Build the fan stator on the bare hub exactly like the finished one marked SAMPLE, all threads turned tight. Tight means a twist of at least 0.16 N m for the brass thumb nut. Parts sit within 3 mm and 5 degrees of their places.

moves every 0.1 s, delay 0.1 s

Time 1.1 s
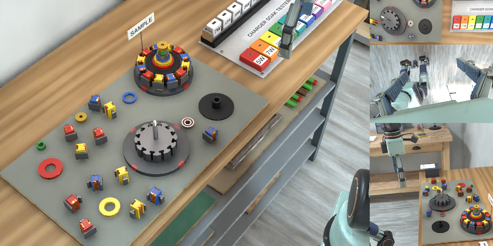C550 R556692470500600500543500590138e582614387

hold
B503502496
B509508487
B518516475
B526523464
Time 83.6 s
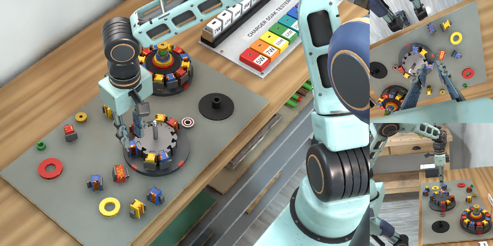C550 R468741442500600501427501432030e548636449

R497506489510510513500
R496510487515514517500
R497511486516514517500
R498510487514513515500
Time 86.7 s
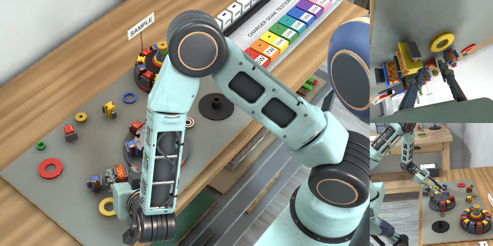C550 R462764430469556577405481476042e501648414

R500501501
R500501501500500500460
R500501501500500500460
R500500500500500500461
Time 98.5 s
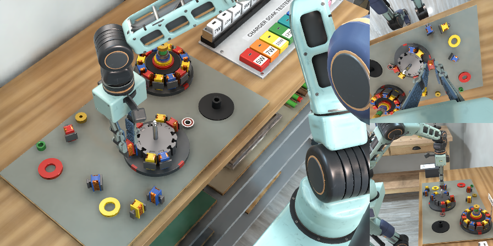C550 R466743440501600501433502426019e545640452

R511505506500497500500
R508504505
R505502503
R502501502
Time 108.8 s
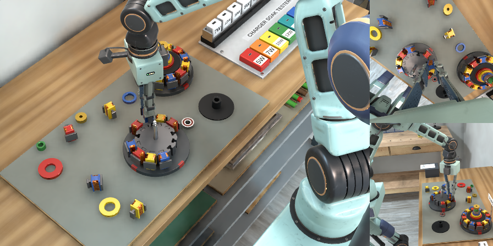C550 R476745468500600500466500594019e547631442

R500505500
R500505500
R500505500
R500506500
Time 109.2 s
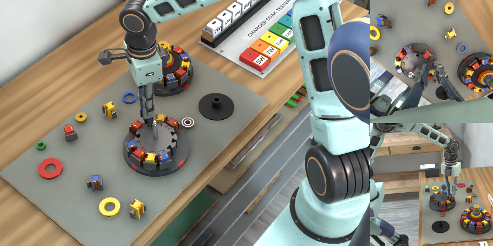C550 R475747468501600498466502594019e546633444

R500506500
R500505500
R500505499
R500505499
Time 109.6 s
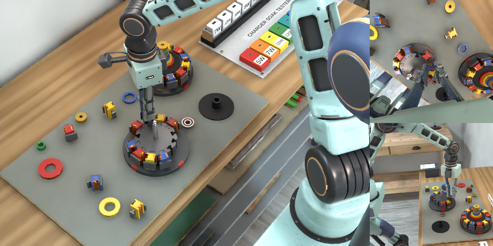C550 R475750468501600498465502594019e546634445

R500505500
R500505500
R500506500
R500506500
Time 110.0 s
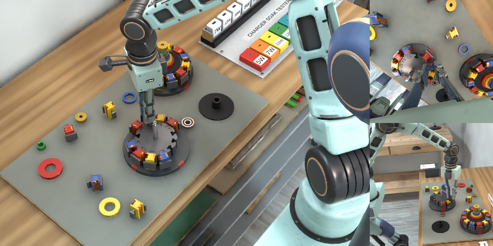C550 R475752468501600498466502594019e545635445

R500505500
R500504500
hold
hold
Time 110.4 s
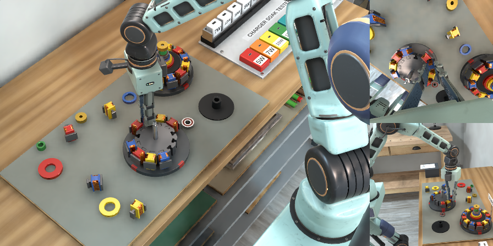C550 R475754468501600498466502594019e544635446

R500501500500500500511
hold
hold
hold
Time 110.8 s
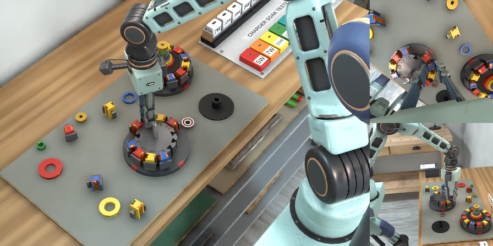C550 R475755468501600498466502594030e544636446

hold
hold
R500491500
R498483501
R492480505501498500500
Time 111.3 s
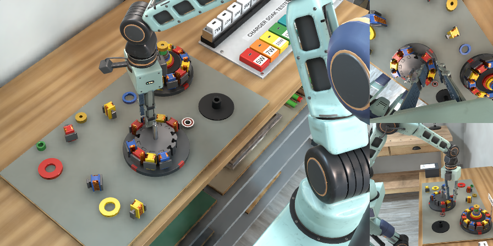C550 R475752468501600498465502594030e544635446

R484484509500495500500
R472491515500492500500
R464497520501490500500
R461501521501489500500
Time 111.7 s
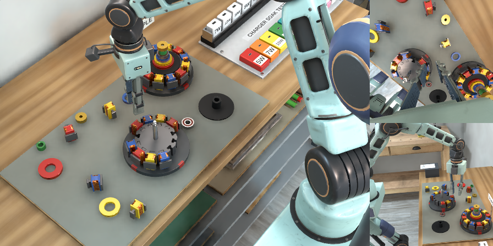C550 R466746473501600499457502590030e542637447

R463502520501490501500
R472508516501492501500
R482514511501495501500
R490516506501497501500
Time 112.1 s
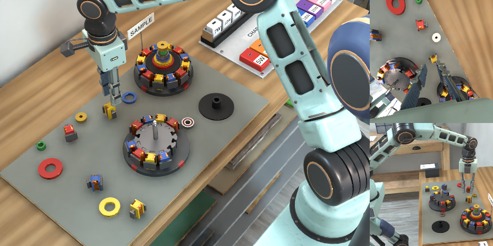C550 R452749480501600499445501584030e530648452

R496512502e498508506
R500506500
hold
hold
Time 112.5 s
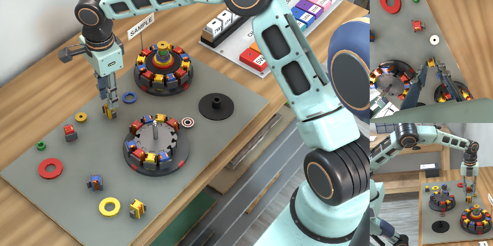C550 R451753481501600500444500583030e528653455

hold
hold
R499505500
R499509500500499500500
R499511500
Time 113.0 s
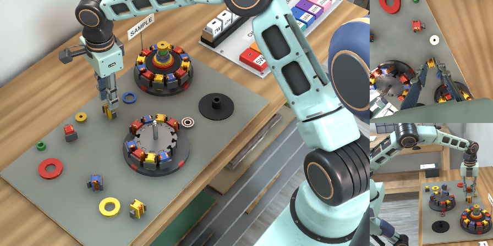C550 R451755481500600500444500583030e528653455

R500509500
R500506500
hold
R500501500
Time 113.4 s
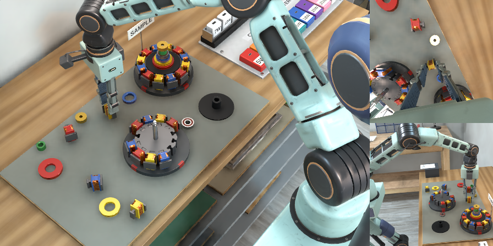C550 R450758481500600500443500582030e527654456

R500500500500500500470
hold
hold
hold
hold
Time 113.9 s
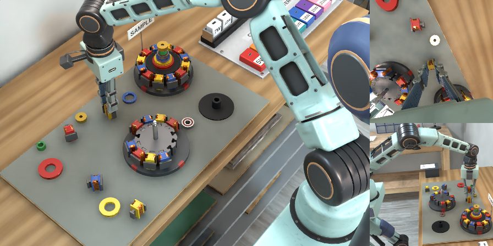C550 R451758481500600500443500582020e527654456

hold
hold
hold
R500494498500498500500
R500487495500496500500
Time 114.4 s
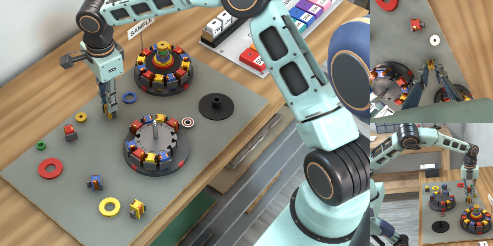C550 R450758481500600500443500582019e527654456

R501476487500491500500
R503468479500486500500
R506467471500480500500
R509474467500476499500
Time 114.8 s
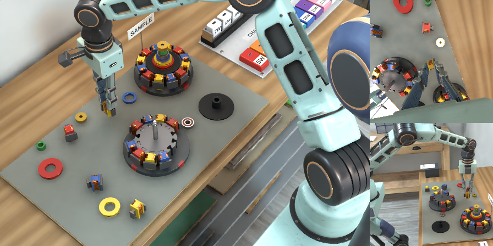C550 R451749476500600500433500574020e530649453

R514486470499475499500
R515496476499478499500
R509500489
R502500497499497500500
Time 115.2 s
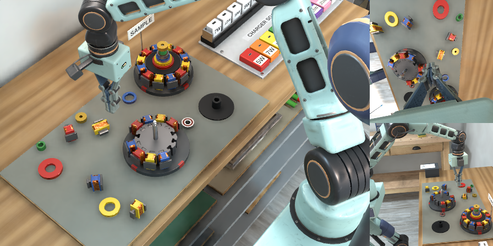C550 R456741464500600501411500546000e537640448

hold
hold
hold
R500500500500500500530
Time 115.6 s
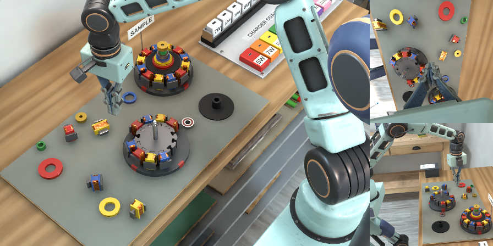C550 R457741463500600500410500544000e538640449

hold
hold
hold
hold
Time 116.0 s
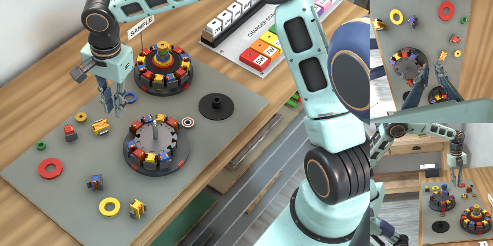C550 R457741463500600500410500544025e538640449

hold
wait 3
R500500500499502502513
R499502500496505504500
R499504502494508506500
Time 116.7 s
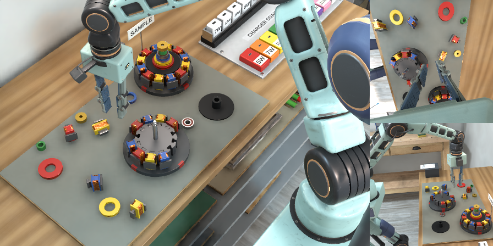C550 R457741463499600499411500545031e538640449

R498508504492510509500
R497512505491512511500
R496516507491513513500
R495518507492513513500
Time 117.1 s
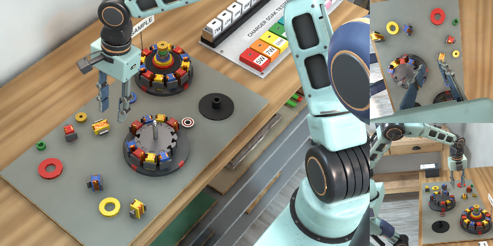C550 R456745464486598489419495558043e544641453

R495519508493513514500
R495519508493513514500
R496517508494513514500
R496514507495513514500
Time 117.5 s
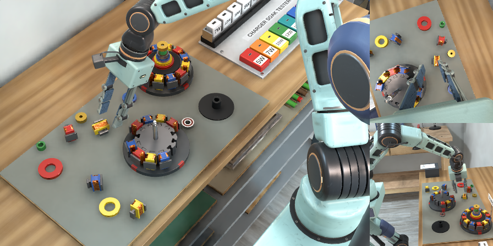C550 R454753467464592483433487574043e553646460

R498508504496511512500
R499504502497509510500
R499502501498505507500
R500501501499503503500
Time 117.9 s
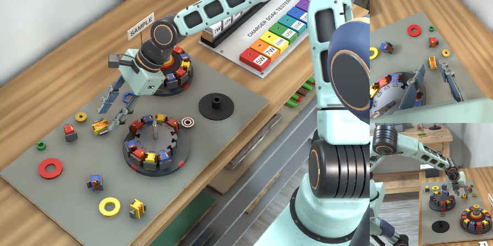C550 R453757469445583486450482585043e562650465

R500500500500501501500
hold
hold
hold
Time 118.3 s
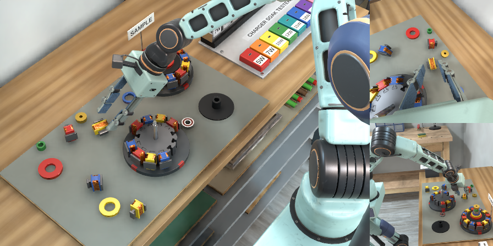C550 R452757469442581486453481586043e563651465

hold
R499503500
R497505499
R494508498
R492510498
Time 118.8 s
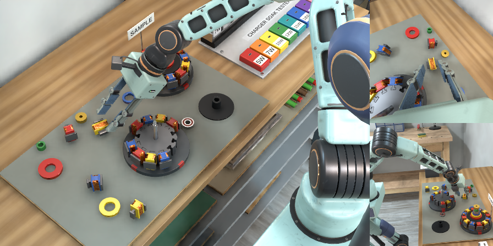C550 R452759469442581486453481586043e563651466

R493510499
R493509499
R494507499500500500500
R496506499
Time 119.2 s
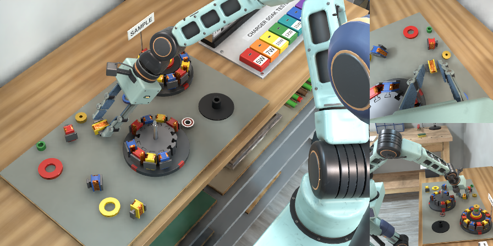C550 R448763469443581486452481586043e558654467

R498504499
hold
R499501500500500500460
R499501500500500500460
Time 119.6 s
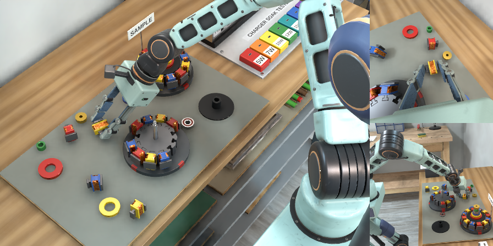C550 R448764468443581486452481586043e557655467

R499501500500500500460
R500500500500500500490
R500500500500500500490
R500500500500500500490
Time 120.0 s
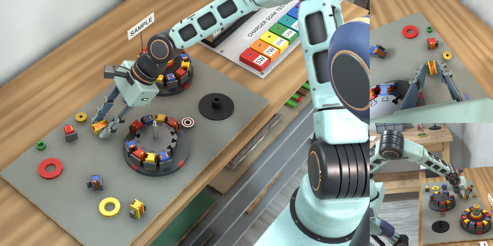C550 R447764468443581486452481586035e557655467

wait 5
R500499500
R500496500
R500493500502499498500
R500492500505499494500
R500492499507498491500
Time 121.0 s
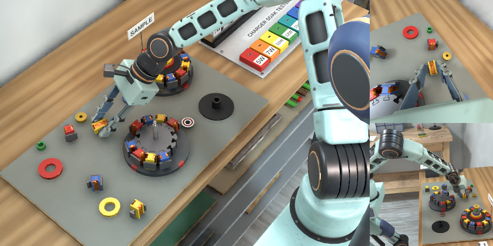C550 R448763468444582486451481585034e556653466

R500493498509497488500
R501494499511497486500
R500494499512497486500
R500495499512497486500
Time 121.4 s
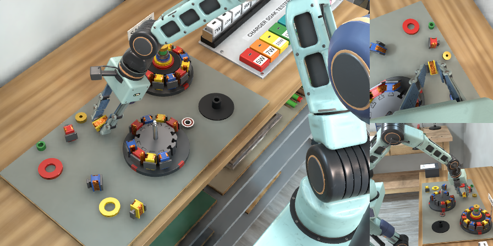C550 R448760468459591496445479581034e545643455

R501497499511497486500
R501497499511497486500
R501498499511497486500
R501499498512497486500
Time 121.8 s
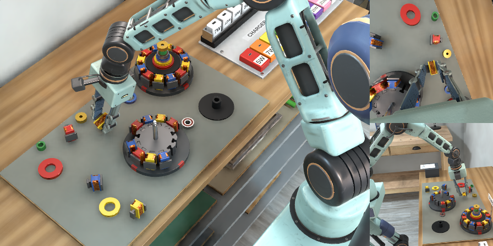C550 R448758468478597510436478574034e532638442

R501501498512497487500
R500501498512497486500
R501502499511498486500
R501502499511498486500
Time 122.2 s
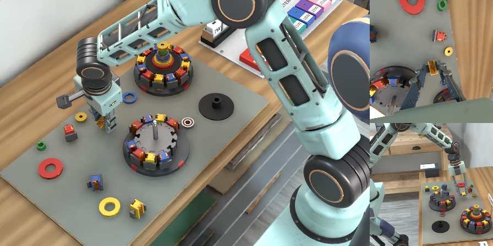C550 R448758467498596527429480567034e520640433

R501503499511497486500
R500503498511496486500
R501503499511497487500
R501503499511497487500
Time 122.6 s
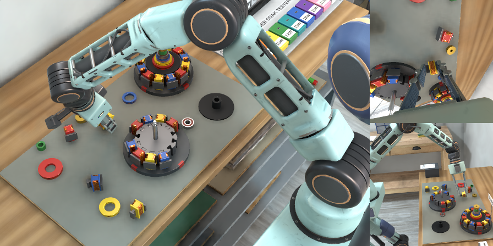C550 R449759467516589542422485561034e509646427

R501504499511497486500
R500505499511497486500
R501505500512497486500e477527487
R501504500512497487500
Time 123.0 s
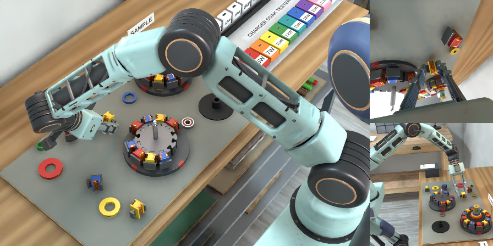C550 R449761466531576557417492555034e498655420

R501504500510497488500
R500503500508497489500
R500502501506498493500
R500501500503499497500
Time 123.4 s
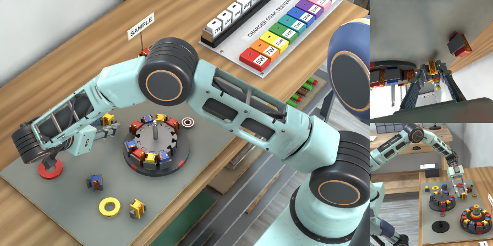C550 R449762467541560569414500551034e490666415

hold
hold
hold
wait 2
R500501500
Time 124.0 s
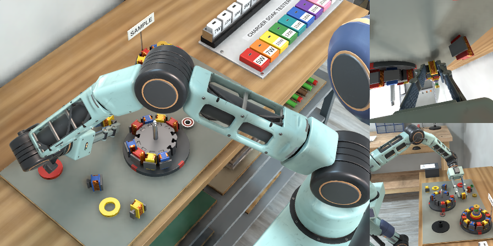C550 R449762467542557571414501550034e489668414

R500502500
R500503500501500500500
R500503500
R500503499
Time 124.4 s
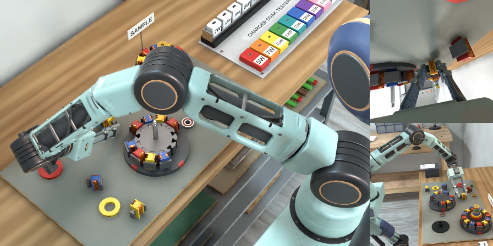C550 R449763467542557571414500550034e489668414

R500503500
R500503500
R500503500
hold
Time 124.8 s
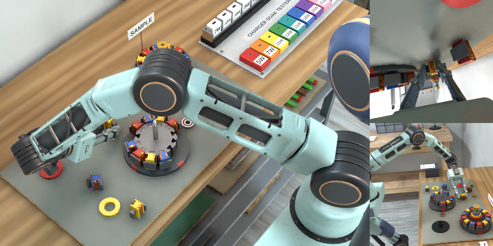C550 R449765467542557571414500550034e488669414

hold
R500502500499500500511
hold
R500501500500500500500
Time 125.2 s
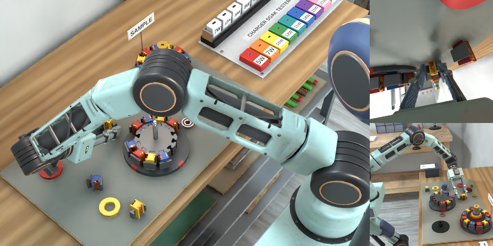C550 R449765466542557571414501550042e488670414

hold
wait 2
R500499500
R500498500
R501494501
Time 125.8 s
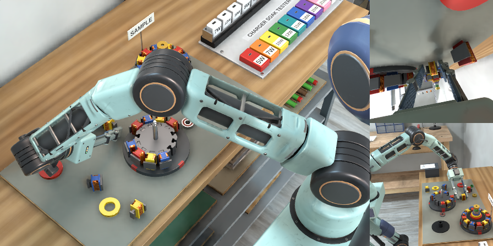C550 R449765466542557571414500550046e488670414

R501491502498500501500
R501487503491500505500
R501485503482500510500
R502483504474501515500
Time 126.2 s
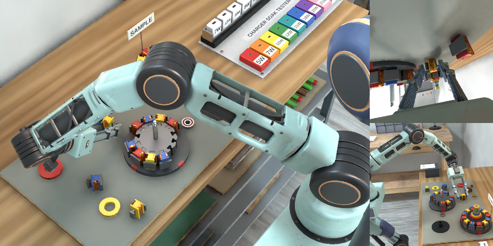C550 R449762467540562568413501550046e491664416

R502484504468501518484
R502485504466500520500
R501487504466500520500
R501490504471501517500
